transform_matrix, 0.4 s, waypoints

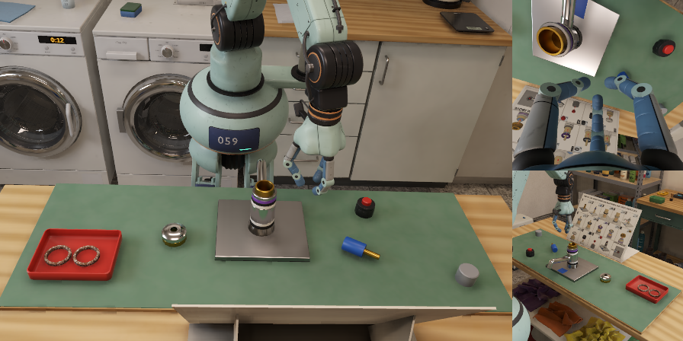R 467 154 184, -1 -1 -100, 16 99 -1, 26, tips 0 -21 146, 18 10 147, -18 10 146. Base. Camera 1175 -7 764, -79 5 -62, 3 100 5
matrix: -0.987 0.158 -0.010 0.467 0.158 0.987 -0.013 0.154 0.008 -0.014 -1.000 0.184; gripper: 0.026; thumb: 0.000 -0.021 0.146; index: 0.018 0.010 0.147; middle: -0.018 0.010 0.146
base: 0.000 0.000 0.000

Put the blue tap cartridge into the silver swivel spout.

matrix: -0.966 -0.260 -0.007 0.505 -0.260 0.966 -0.007 0.261 0.009 -0.005 -1.000 0.137; index: 0.019 0.010 0.147; middle: -0.019 0.011 0.146
